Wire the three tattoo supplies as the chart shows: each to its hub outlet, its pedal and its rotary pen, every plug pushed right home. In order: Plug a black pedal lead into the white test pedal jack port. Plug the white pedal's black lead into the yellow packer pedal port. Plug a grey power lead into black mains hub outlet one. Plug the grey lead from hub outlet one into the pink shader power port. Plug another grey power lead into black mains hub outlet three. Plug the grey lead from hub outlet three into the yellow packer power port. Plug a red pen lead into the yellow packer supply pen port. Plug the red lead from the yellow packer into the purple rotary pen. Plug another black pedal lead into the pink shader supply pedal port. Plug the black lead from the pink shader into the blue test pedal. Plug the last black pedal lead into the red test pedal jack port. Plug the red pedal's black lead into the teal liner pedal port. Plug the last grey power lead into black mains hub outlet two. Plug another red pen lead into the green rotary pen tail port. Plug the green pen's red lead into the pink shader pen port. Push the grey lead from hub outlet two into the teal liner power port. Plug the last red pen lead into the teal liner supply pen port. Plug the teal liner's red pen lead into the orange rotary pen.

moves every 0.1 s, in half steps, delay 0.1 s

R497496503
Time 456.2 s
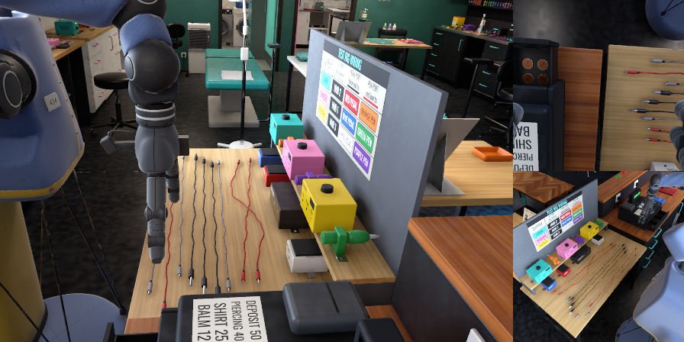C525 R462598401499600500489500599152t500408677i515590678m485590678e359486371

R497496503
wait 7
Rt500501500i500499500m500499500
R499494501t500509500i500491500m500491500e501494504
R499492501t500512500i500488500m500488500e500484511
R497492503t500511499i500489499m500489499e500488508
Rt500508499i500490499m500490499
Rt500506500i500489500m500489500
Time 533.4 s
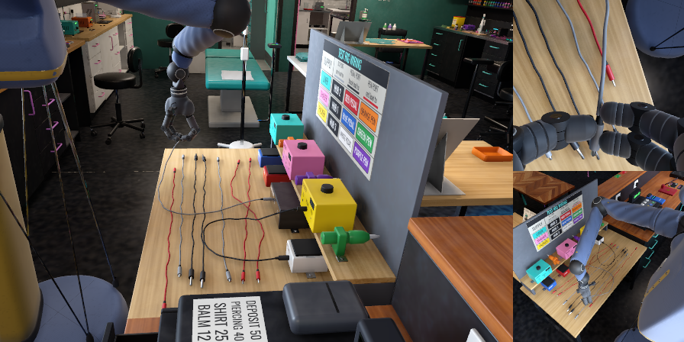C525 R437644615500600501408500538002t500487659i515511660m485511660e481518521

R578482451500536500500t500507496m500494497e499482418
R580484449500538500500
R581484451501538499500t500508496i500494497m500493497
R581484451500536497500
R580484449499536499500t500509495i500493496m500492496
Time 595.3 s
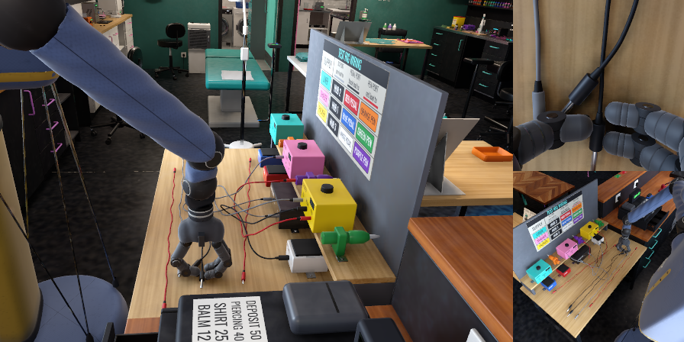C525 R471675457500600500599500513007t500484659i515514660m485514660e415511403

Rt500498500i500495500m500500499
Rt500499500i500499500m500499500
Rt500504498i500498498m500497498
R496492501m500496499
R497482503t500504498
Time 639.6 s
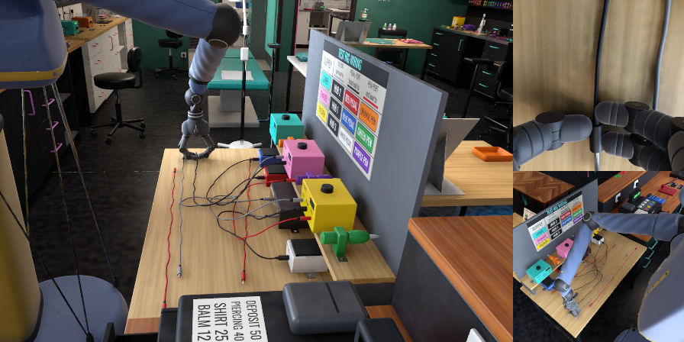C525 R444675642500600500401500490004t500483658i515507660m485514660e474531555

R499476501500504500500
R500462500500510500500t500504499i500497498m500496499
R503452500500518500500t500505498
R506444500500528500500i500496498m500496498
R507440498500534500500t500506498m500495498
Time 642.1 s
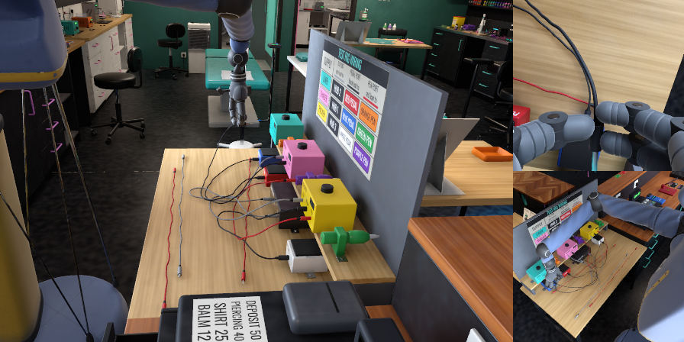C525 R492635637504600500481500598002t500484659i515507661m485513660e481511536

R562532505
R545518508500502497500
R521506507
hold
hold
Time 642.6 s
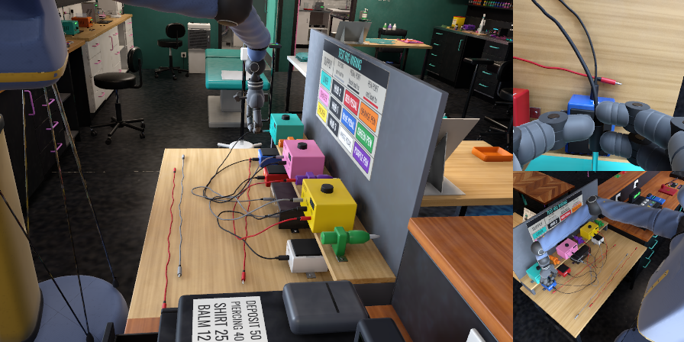C525 R505642638504600500485500599002t500484659i515507661m485513660e480514539

hold
hold
R501500501500502500500
R504500501500506503500
R504500501499508504500
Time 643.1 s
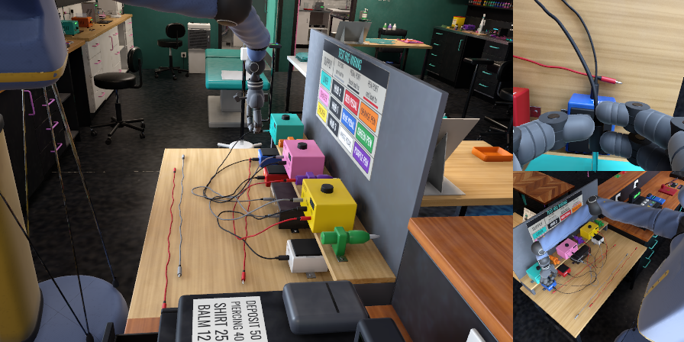C525 R506642638504600501486500599002t500484659i515507661m485513660e480515540

R506498503500508503500
R509498503
R510496501500502500500e499498513
R509496503
R509496503
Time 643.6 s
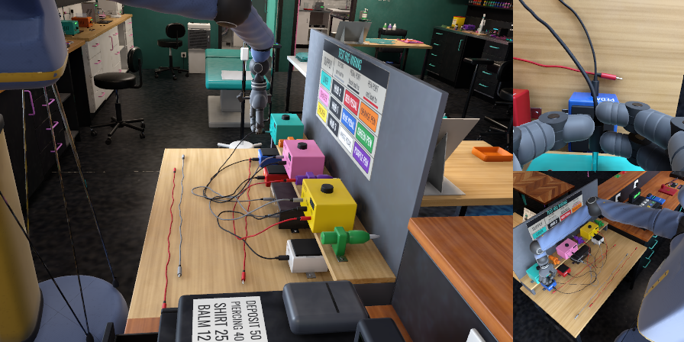C525 R508642638502600500490500600002t500484659i515507661m485512660e480514541

R509498503
R509496503
R509498503
R509498503
R511496503
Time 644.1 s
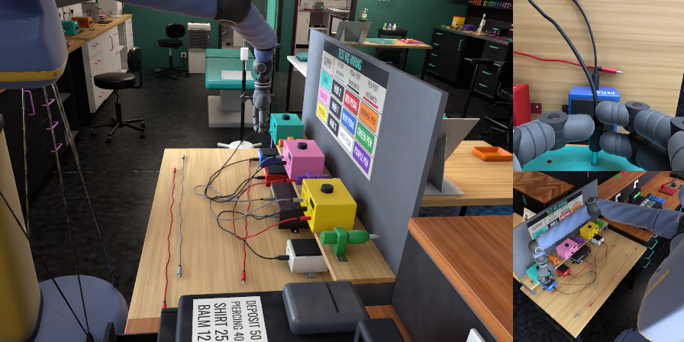C525 R511642639502600500490500600002t500484659i515507661m485512661e480515542

R513496501
R511496503
R511496503
R514496503
R517496503
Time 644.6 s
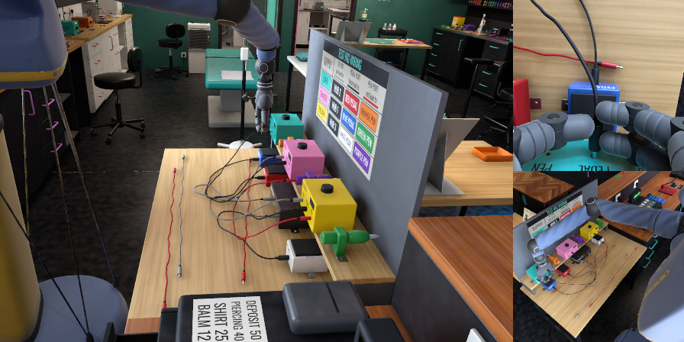C525 R513642639502600500490500600002t500484659i515507661m485512660e480515544

R520496503
R517496503
R516496501
R514496503
R517496503
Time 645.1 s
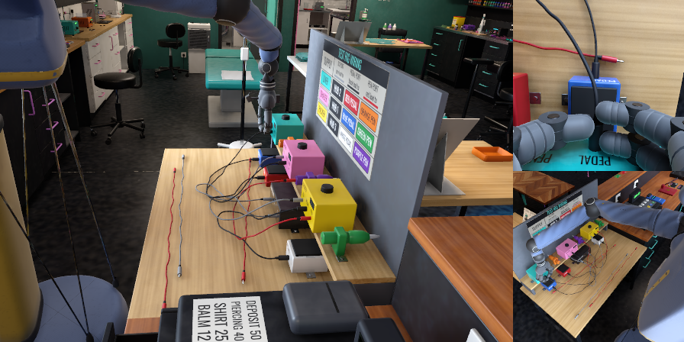C525 R515642639502600500490500600002t500484659i515506661m485512660e479515545

R521496504
R525496502
R499498501500500500500
hold
hold
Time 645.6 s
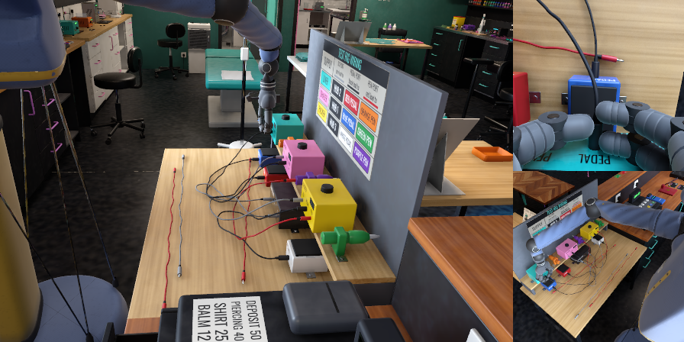C525 R515642639502600500490500599002t500484660i515507661m485512660e479515545

hold
hold
hold
R500496500
R497496500t500510494i500494495m500494496
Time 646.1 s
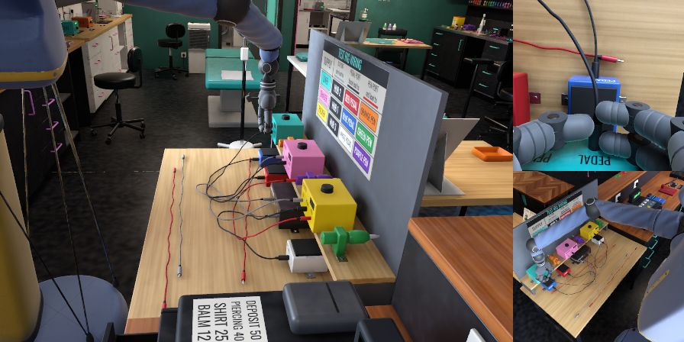C525 R515642639501600500490500599002t500484660i515507661m485512660e480515545

Rt500500498i500506498m500503498
R494496500t500494500i500514499m500508499
Rt500493501i500512499m500509500
R493492502t500494500i500509501
R487476499m500503501
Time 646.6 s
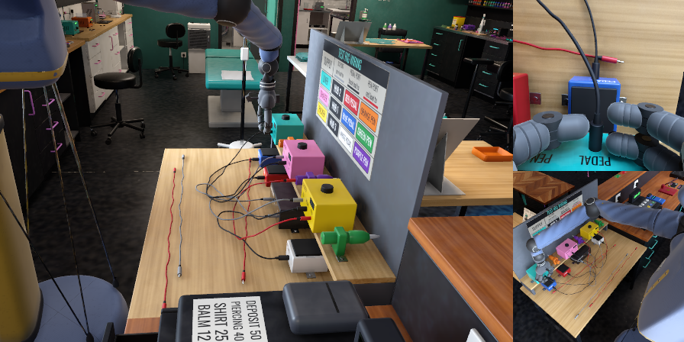C525 R515641639501600500490500599020t500478659i515520660m485521660e480515544

R480458495t500500499
R464444482500504500500
R450440465500508500500
R455458434500516500500e509478425
R462484407499522501500e507466415
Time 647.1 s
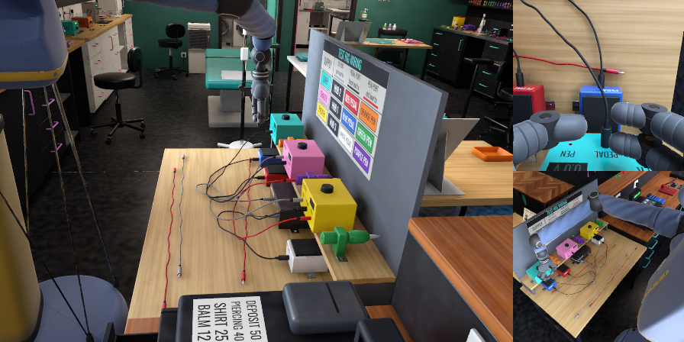C525 R506630631503600501496499600020t500478658i515521660m485521660e482508531

R467500393500526503500e504474407
R467500393500526503500e498492401
R466500392500526503500e493506395
R466498394499526501500e488506397
R466500394499526501500e484506398
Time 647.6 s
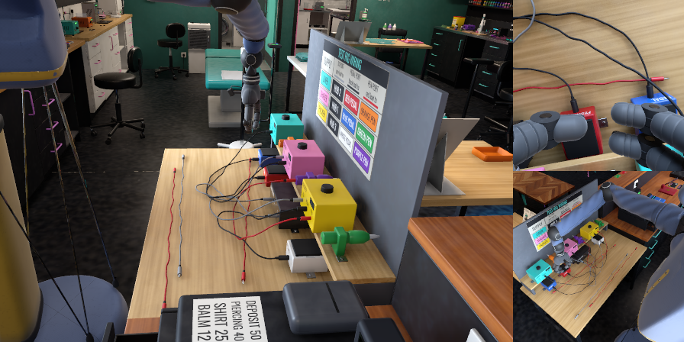C525 R497630600502600500523499597020t500478658i515521660m485521660e481504503

R466498394499526501500e480506400
R467498393500526503500e474506394
R467500393500526503500e470506396
R466500394499526501500e466502394
R466498394499526501500e462502399
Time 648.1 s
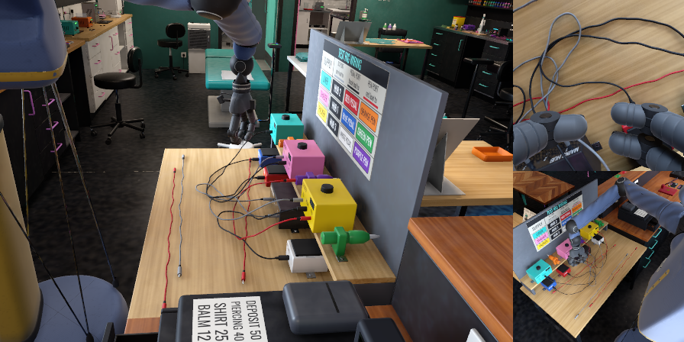C525 R489630570502600500546499589020t500478658i515521660m485521660e474505474

R469496397499526501500e457502400
R467498396499526501500e453498402
R467498396499526501500e447496399
R467498396501526501500e440498401
R467498396500526500500
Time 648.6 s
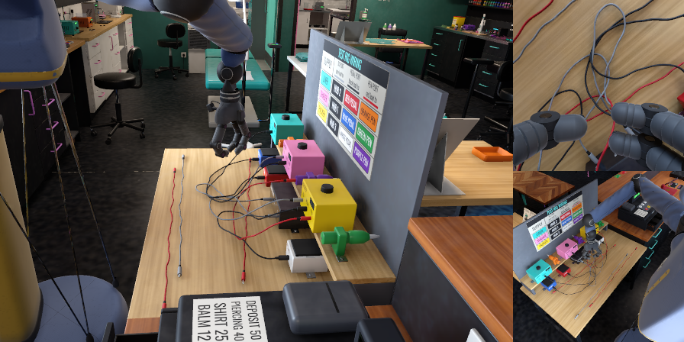C525 R482630545501600500564499577020t500478658i515521660m485521660e461504447

R466498394499526501500
R467498396499526501500
R467498396500526500500
R467498396500526500500e417490411
R466498394499526501500e414488414
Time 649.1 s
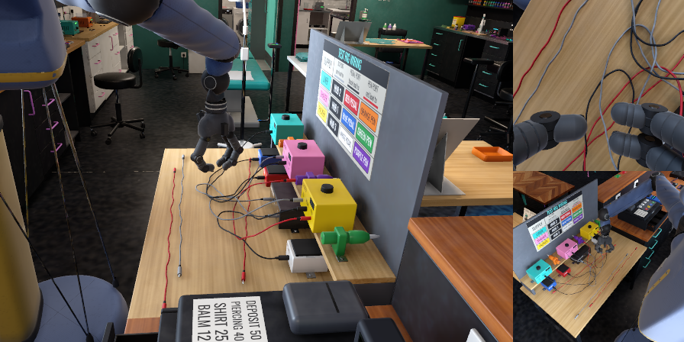C525 R474630516501600500581499559020t500478658i515521660m485521660e440503422

R467498396500526503500e408496419
R467498396500526500500
R467498393500526500500
R467500396500526500500
R467510399499524501500
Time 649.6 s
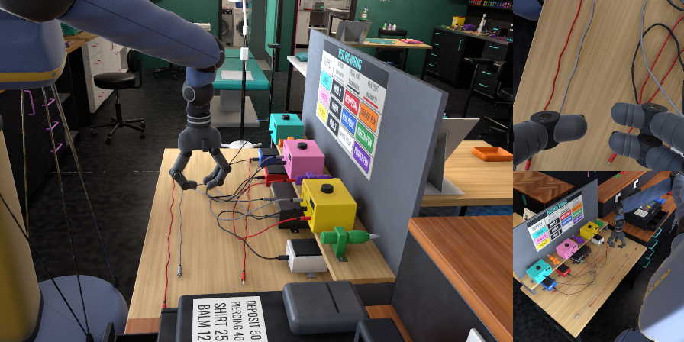C525 R465631484500600500594499535020t500478658i515521660m485521660e415501402

R469522403499524501500
R475540414500524500500
R476558424500522500500
R479572441500518500500
R482576455499514499500
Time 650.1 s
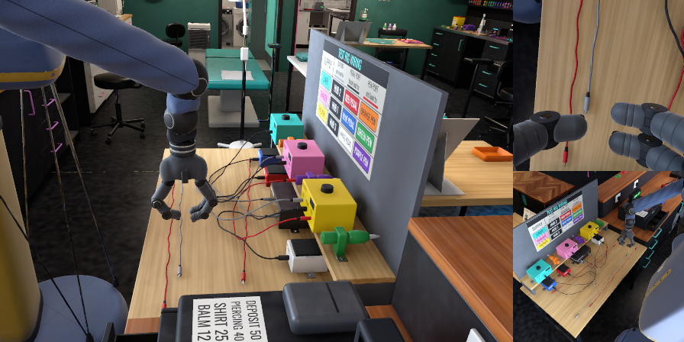C525 R459643464499600500598501518020t500478658i515521660m485521660e400501394

R488566469500510497500
R491546478500508497500
R491522489
hold
hold
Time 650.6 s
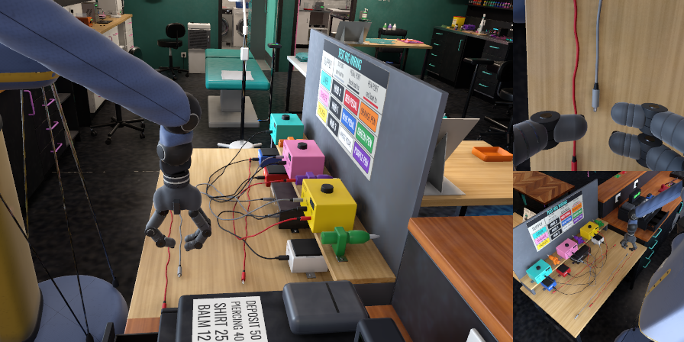C525 R457655459500600500599500512020t500478658i515521660m485521660e400502394

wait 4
R499496501
hold
R497496503
hold
hold
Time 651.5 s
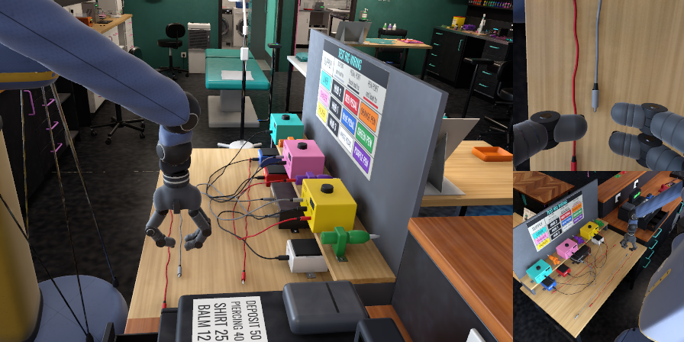C525 R458654459501600500599499512020t500478658i515521660m485521660e400502394

R499512504501500501500t500501500i500499500m500499500
R497532509500498503500t500504499i500497499m500497499
R495554511499498504500t500501499i500499499m500499499
R495564514500498506500t500503499i500497499m500497499e553524529
R493562513499498504500t500500501i500499500m500499500
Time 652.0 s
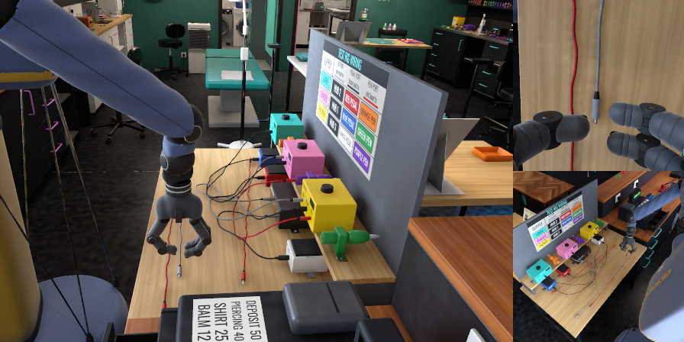C525 R457667462496600500599504513015t500481657i515518659m485519659e408506398

R497550509499498501500t500502499i500498499m500498499
R493538504t500499501i500501501m500500501
R496524501i500501501
R496510501
R499502501
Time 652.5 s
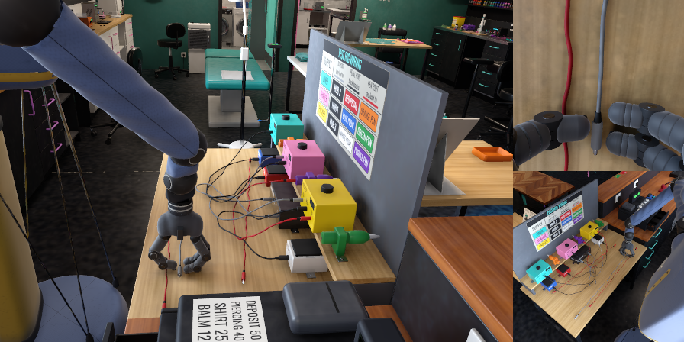C525 R456675462496600499599504514016t500480658i515518660m485518660e414510402

hold
hold
Rt500504500i500496500m500496500
Rt500505500i500495500m500495500
Ri500495500m500495500
Rt500504500i500495500m500495500
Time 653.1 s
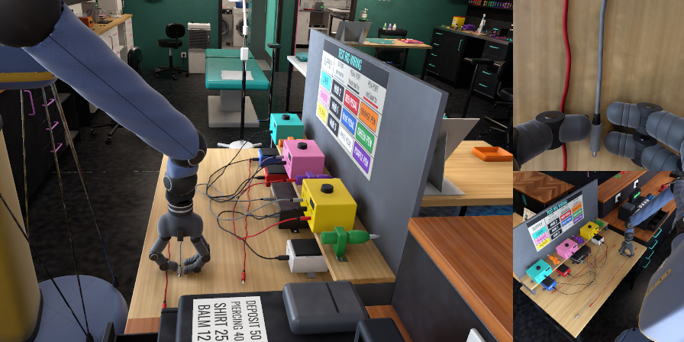C525 R457676462496600499599504514008t500484658i515515660m485515660e414510402

Rt500498500i500495500m500495500
Ri500495500m500500499
Ri500495500
Ri500495500m500502500
Ri500495499
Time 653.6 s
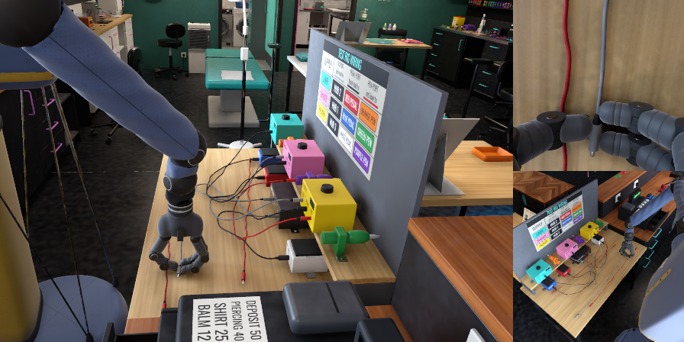C525 R457676462496600499599504514005t500483658i515508660m485513660e414510402

Rt500503499i500498499m500498500
R499494501t500505498i500498498m500497499
R499484501
R499472501500498500500t500504499
R503454508500488500500m500497499
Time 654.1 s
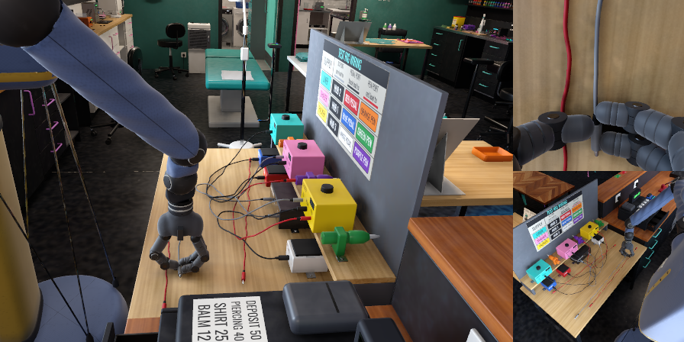C525 R457673462496600499599504514002t500485658i515506660m485512660e413509401

R507436518500478500500t500504498i500497498
R513420524500470500500t500505498i500496498m500496498
R516412529499464499500i500495498
R522414535499460499500t500506497
R526422542499460499500t500506497i500494497m500495498
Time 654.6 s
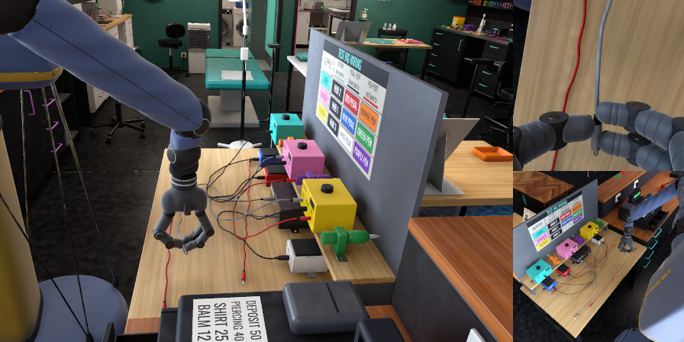C525 R461653469498600499591503542001t500485658i515507661m485512660e409504399

R532434550500460500500t500507496m500494497e531488516
R538446559500460500500i500493496
R546458567499460499500
R548470574497460500500t500508496i500492496m500493497
R551476577499460499500
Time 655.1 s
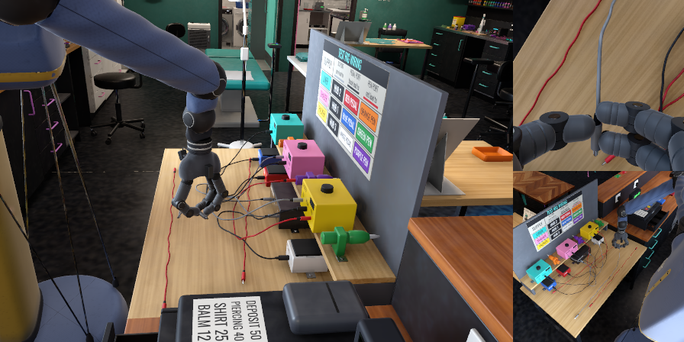C525 R472641484499600498569502572001t500485659i515507661m485511660e421503406

R554478580500460500500t500509495i500492495m500492496
R552478578500462500500t500510495i500491495
R552480578500462497500t500511494i500491494m500491495e567496557
R551480580500460497500
R551478580500460497500t500512493i500489494m500490495
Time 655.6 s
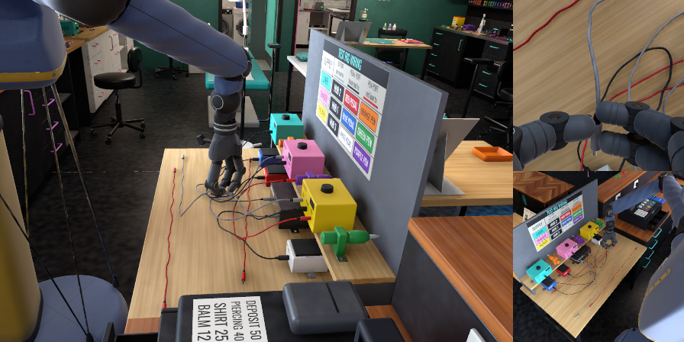C525 R486636503501600498542501591001t500486659i515507661m485511660e440503421

R551480580501462499500
R554480580501462499500
R552482578501460499500t500513492i500488493m500489494
R552490576500462497500e552494564
R548514571500464497500t500514491i500487492m500488494
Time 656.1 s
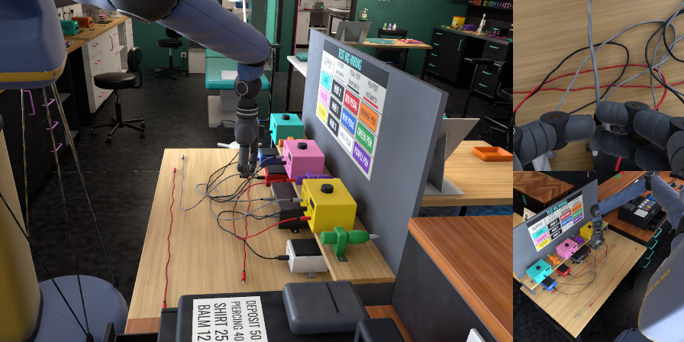C525 R500632524501600500507500600001t500486659i515506661m485511660e455502439

R543540564501468499500
R528566543501480499500
R513582521500490497500t500515491m500488493
R503590506e510546527
R499588501e507544524
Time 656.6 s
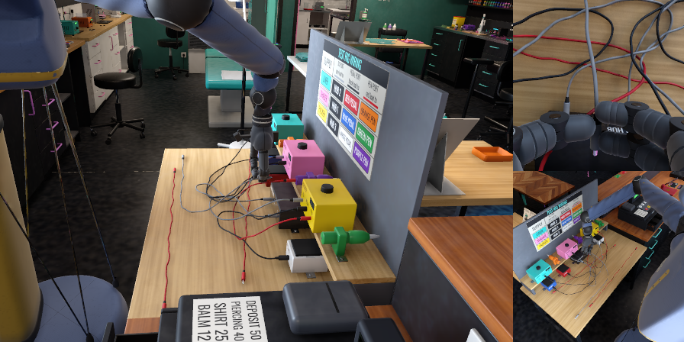C525 R509651536502600500486500599000t500486659i515506662m485511661e463511453

R497582500e505546521
R497576500e503544520
R499560499501500499500
R497544500
R496524499
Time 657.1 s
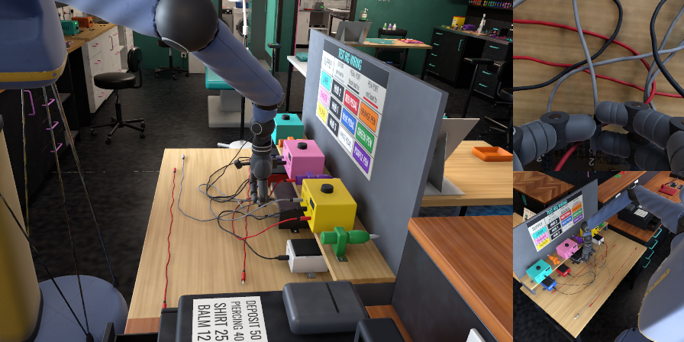C525 R509668537502600500486500599000t500486659i515506662m485511661e465520458

hold
hold
hold
hold
hold
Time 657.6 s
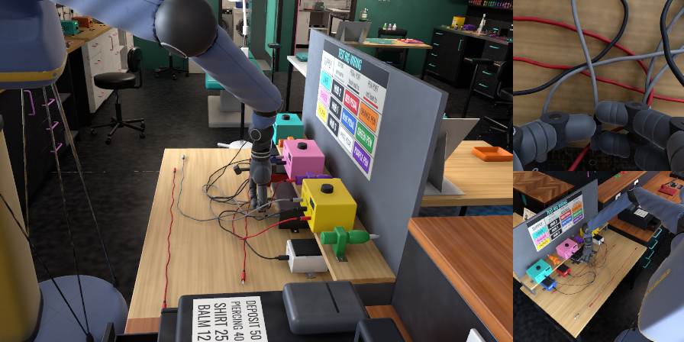C525 R509670536502600501486500599000t500486659i515506662m485511661e464521458

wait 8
R500498503500502500500
R503498503500504503500
R504496501499506504500
R504496501
R506498503499504501500
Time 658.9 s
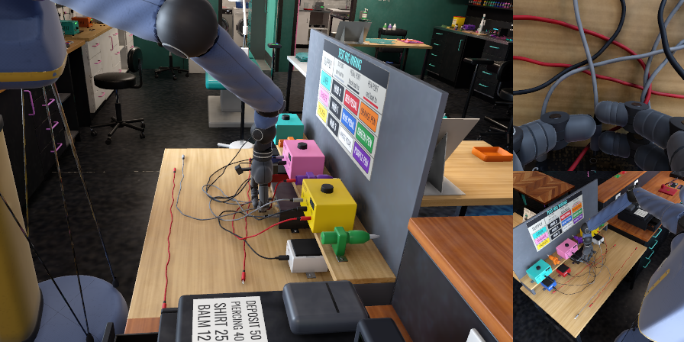C525 R510670537500600500489500599000t500486659i515506662m485511661e465521459

R509498503
R509496503
R509496503
R510498504
R511496503
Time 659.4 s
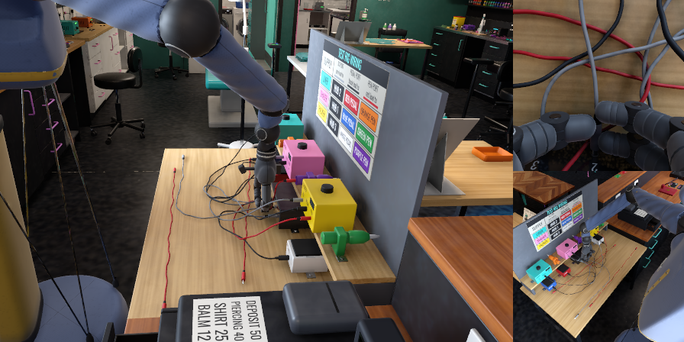C525 R512670537500600500490500600000t500486659i515506662m485511661e466522461

R514496503
R517496503
R520496503
R518496504
R518496504
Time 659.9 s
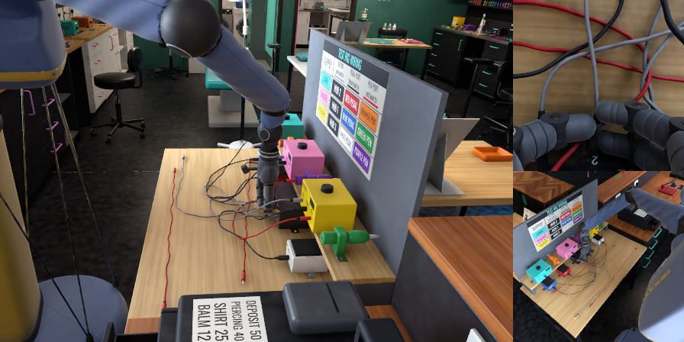C525 R514671537499600500490500599000t500486659i515506662m485511660e466522462

R521496504
R499496501500500500500
hold
R499498501500500500500
hold
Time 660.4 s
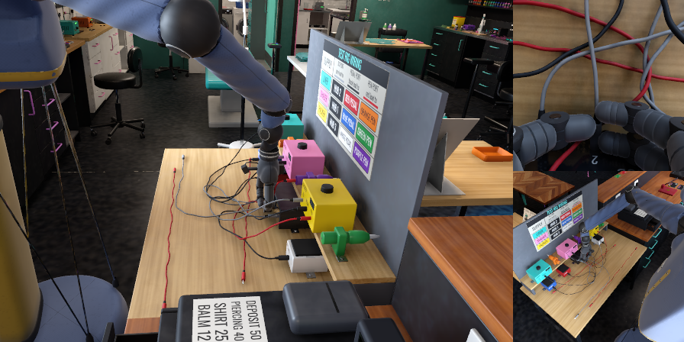C525 R514671537499600500490500599000t500486659i515506662m485511660e466522462

hold
hold
R499496501i500488492
Rt500507495i500497495m500496496
R496496501t500497498i500509499m500505499
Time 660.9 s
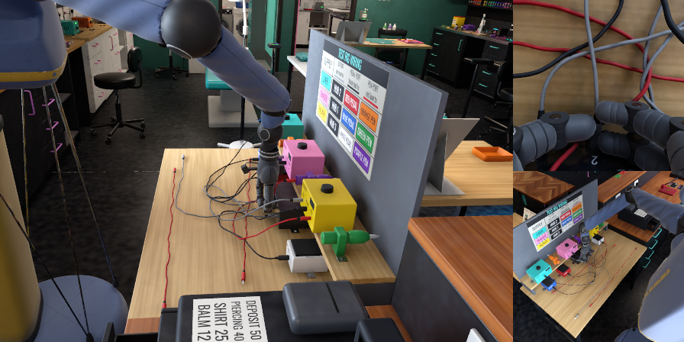C525 R514671537500600500490500599000t500486659i515506662m485511660e466522461

Rt500492500i500510499m500510500
R494494503t500491500i500512499m500510501
R493490502t500494501i500509500m500506501
R487474499t500498500i500505500
R483454497
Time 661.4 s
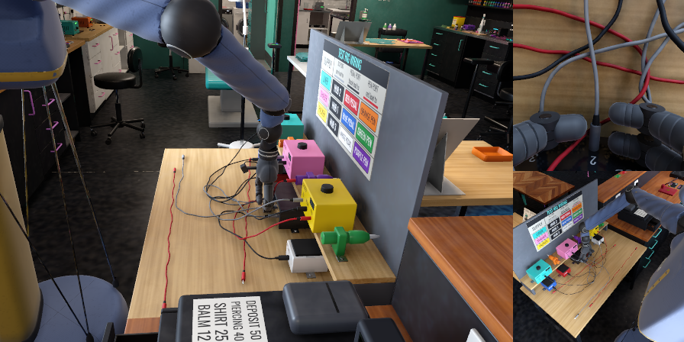C525 R512667537500600500490500599021t500477659i515520660m485521660e466521460

R482426499t500501500
R482402499e492452470
R482390499e492444470
R482386499500502500500e488444466
R480394483499510501500
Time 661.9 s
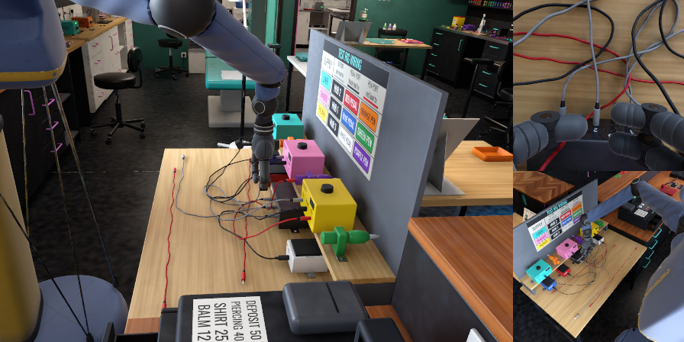C525 R509644536501600500490500600020t500478659i515520660m485521660e462508450

R482408466500522503500
R486438451500532503500
R488466441500538503500
R491484438499540501500
R492494439499540501500
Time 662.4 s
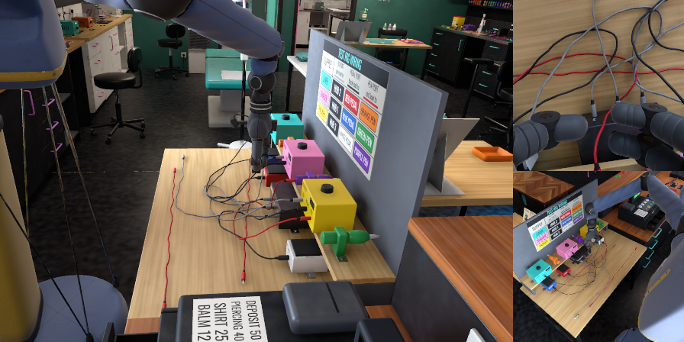C525 R506630523500600500519500598020t500478659i515520660m485521660e454503437

R491498441500538500500e468500461
R491498441500538500500e465494458
R491496438500540500500
R492496439500540500500
R492498439500540500500
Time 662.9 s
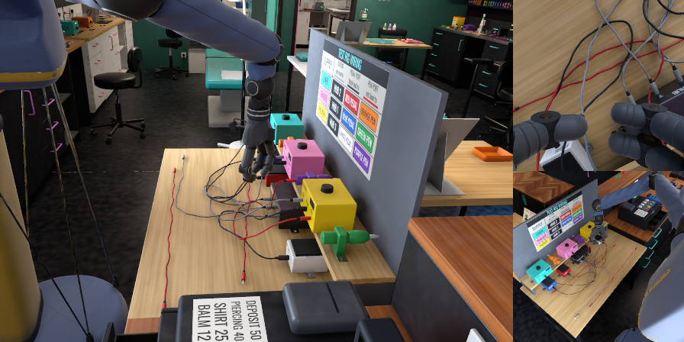C525 R504630506500600500553500585020t500478659i515520660m485521660e444502426

R492498439500540500500
R492496439500540500500
R491496438500540500500
R489498439500540500500
R491498441500538500500
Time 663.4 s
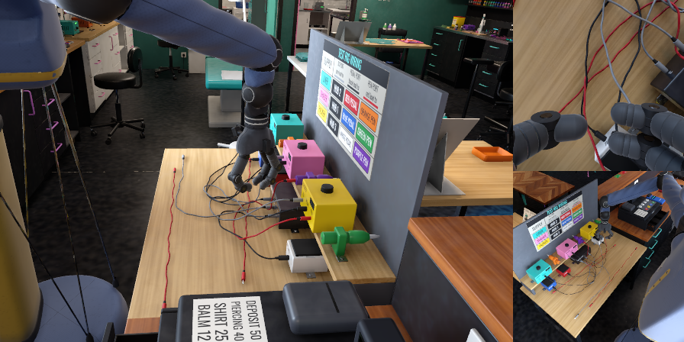C525 R502630488500600500583500556020t500478659i515520660m485521660e434503416

R492498439500538500500e471494475
R492502439500540500500
R491510438500538500500
R489520437500538500500
R488538435500536500500
